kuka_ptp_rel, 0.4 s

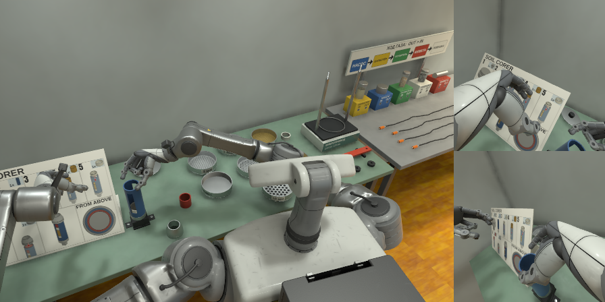R joints 77 6 -51 73 -105 48 -124, 511 359 960, -44 65 -61, 83 56 -1, 37, tips 13 14 134, 16 87 135, 7 47 80, -11 44 71. L joints 124 138 -111 119 -95 48 -105, 467 511 1032, 57 -48 -67, -64 -77 0, 62, tips 12 -12 134, 25 -90 136, 7 -90 135, -11 -43 71. Torso joints 564. Base. Camera -304 260 1711, 75 -20 -63, -26 -97 1

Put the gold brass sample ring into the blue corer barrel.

R: PTP_REL {A1 -4.65, A2 -3.42, A3 9.20, A4 0.73, A5 -6.15, A6 7.88, A7 -3.40}
R: GRIP(48.0)
R: SET_thumb({thumb_x -0.8, thumb_y -8.1, thumb_z 0.0})
R: SET_index({index_x -0.5, index_y 8.8, index_z 0.1})
L: PTP_REL {A1 -0.04, A2 0.01, A3 -0.15, A4 0.14, A5 -0.22, A6 -0.16, A7 0.17}
L: GRIP(62.1)
SET_torso({t1 1.6})
